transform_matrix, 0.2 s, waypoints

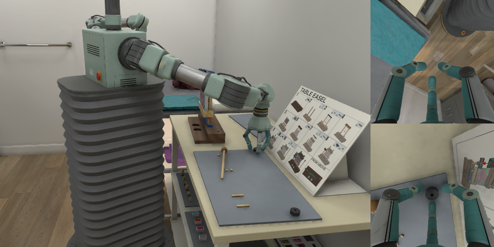R 476 -420 25, 0 0 -100, 33 -94 0, 45, tips 0 -31 146, 26 16 147, -26 16 147. L 318 350 282, 0 0 -100, -71 -71 0, 29, tips 0 22 147, 19 -11 147, -20 -11 147. Base. Camera -483 -1277 571, 53 78 -33, 83 -56 2
right matrix: 0.945 0.327 0.001 0.476 0.327 -0.945 -0.002 -0.420 0.000 0.002 -1.000 0.025; gripper: 0.045; thumb: 0.000 -0.031 0.146; index: 0.026 0.016 0.147; middle: -0.026 0.016 0.147
left matrix: 0.707 -0.707 0.000 0.318 -0.707 -0.707 0.002 0.350 -0.002 -0.001 -1.000 0.282; gripper: 0.029; thumb: 0.000 0.022 0.147; index: 0.019 -0.011 0.147; middle: -0.020 -0.011 0.147
base: 0.000 0.000 0.000

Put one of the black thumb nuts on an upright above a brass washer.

right matrix: 0.945 0.327 0.001 0.475 0.327 -0.945 -0.002 -0.420 0.001 0.002 -1.000 0.025; gripper: 0.028; thumb: 0.000 -0.021 0.146; index: 0.018 0.011 0.147; middle: -0.017 0.010 0.147
left middle: -0.019 -0.011 0.146
